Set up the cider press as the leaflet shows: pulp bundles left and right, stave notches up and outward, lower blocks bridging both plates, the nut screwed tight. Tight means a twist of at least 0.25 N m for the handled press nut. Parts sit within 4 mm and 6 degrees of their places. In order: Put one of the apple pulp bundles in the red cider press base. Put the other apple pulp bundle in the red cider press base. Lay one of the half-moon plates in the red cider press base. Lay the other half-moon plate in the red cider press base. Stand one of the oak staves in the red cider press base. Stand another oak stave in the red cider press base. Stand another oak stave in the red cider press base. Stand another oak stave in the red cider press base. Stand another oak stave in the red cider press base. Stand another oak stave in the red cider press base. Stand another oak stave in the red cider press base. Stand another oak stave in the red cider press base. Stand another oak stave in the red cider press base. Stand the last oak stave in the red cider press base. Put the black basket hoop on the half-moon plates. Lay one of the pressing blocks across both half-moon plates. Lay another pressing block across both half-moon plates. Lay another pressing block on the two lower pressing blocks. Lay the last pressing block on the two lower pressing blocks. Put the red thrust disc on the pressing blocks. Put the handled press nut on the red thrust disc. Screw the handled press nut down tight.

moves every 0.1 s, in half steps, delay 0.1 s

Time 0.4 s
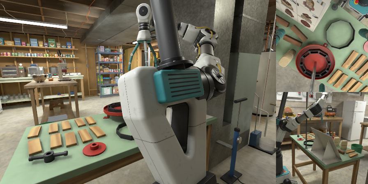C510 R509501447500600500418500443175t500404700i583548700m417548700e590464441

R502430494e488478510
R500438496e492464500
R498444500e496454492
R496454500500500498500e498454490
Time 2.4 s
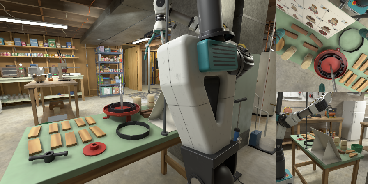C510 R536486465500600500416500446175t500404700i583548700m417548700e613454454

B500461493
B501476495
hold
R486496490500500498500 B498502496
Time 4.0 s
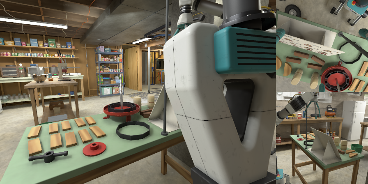C510 R561486433500600500405500469175t500404700i583548700m417548700e634453410

B459560442
B458562441
B458564439
B457565438
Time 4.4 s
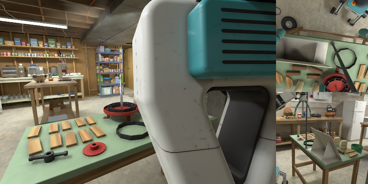C510 R564486406500600500401500486175t500404700i583548700m417548700e632453371

B457565438
B457565438
B457564438
B457563439
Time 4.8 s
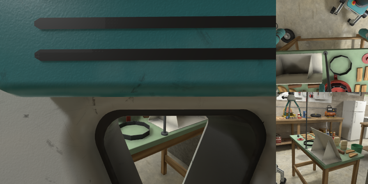C510 R560486376500600500400500503175t500404700i583548700m417548700e622453331

B458562440
B460560442
R496498500 B461558444
B463555447
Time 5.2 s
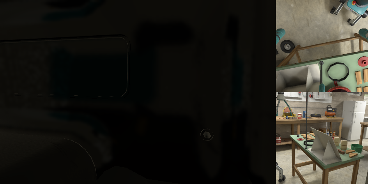C510 R553486349500600500402500520175t500404700i583548700m417548700e606453293

B465551451
B468547454
B470543458
B473539462
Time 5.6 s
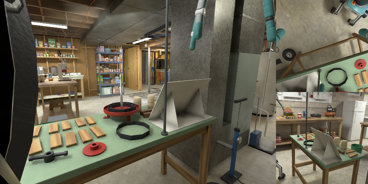C510 R543486328500600500406500534175t500404700i583548700m417548700e587453264

B476534467
B479530471
B482525476
B486519481
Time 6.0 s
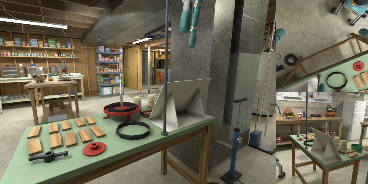C510 R535486315500600500409500542175t500404700i583548700m417548700e572454246

B490513487
B494508492
hold
hold
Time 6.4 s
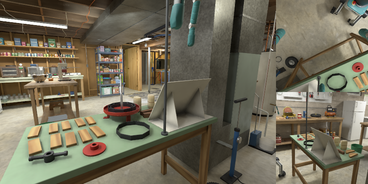C510 R532486310500600500411500545175t500404700i583548700m417548700e565454238

hold
hold
hold
hold
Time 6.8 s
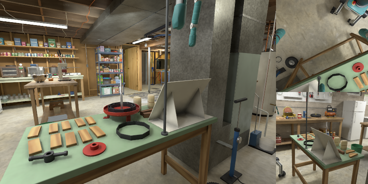C510 R533486310500600500411500545175t500404700i583548700m417548700e565454238

hold
hold
hold
B500501499
B499504498
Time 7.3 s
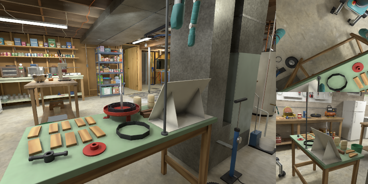C510 R532486310500600500411500545175t500404700i583548700m417548700e565453239

B499508495
B498512493
B497516490
B496520488
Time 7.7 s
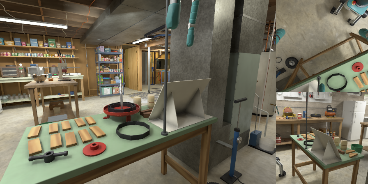C510 R530486310500600500411500547175t500404700i583548700m417548700e562453238

B496524486
B496527484
B495531481
B495534479
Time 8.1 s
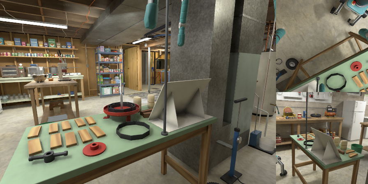C510 R524486309500600500413500550175t500404700i583548700m417548700e553453236

B494538477
B494541475
B493545473
B493548471
